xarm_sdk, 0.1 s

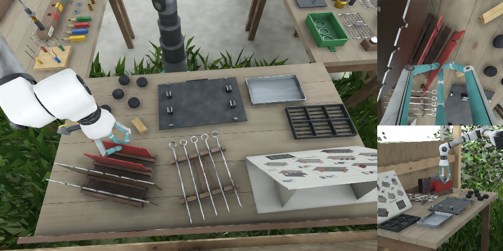R 202 -694 109, 0 0 -100, -26 97 0, 0, tips 0 -7 199, 4 4 199, -4 4 199. Base. Camera 530 -781 697, -23 38 -89, 89 45 -4
arm.set_servo_cartesian([201.9, -693.8, 109.1, -179.8, -0.2, -165.0])
arm.set_gripper_position(0)
arm.move_thumb(0.0, -6.6, 199.0)
arm.move_index(4.4, 4.0, 198.8)
arm.move_middle(-3.8, 4.0, 199.0)
base.move(0.0, 0.0, 0.0)

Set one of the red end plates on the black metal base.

arm.set_servo_cartesian([202.0, -693.8, 114.7, -179.8, -0.2, -165.0])
arm.set_gripper_position(253)
arm.move_thumb(0.0, 25.8, 183.4)
arm.move_index(-31.5, -18.5, 176.9)
arm.move_middle(30.6, -19.0, 177.1)
base.move(0.2, 0.1, 0.0)
